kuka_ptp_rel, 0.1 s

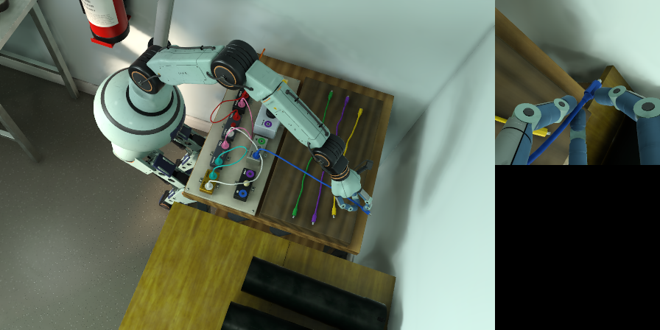R joints 15 35 72 5 24 58, 710 -192 911, 60 -16 -78, 15 -94 31, 16, tips 0 -10 147, 26 15 147, -8 5 147. Torso joints 156. Base. Camera 440 -784 2196, -7 43 -90, 95 31 8

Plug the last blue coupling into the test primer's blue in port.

PTP_REL {A1 -0.01, A2 -0.32, A3 0.60, A4 0.04, A5 -0.29, A6 -0.04}
GRIP(13.8)
SET_index({index_x -1.3, index_y -0.3, index_z 0.0})
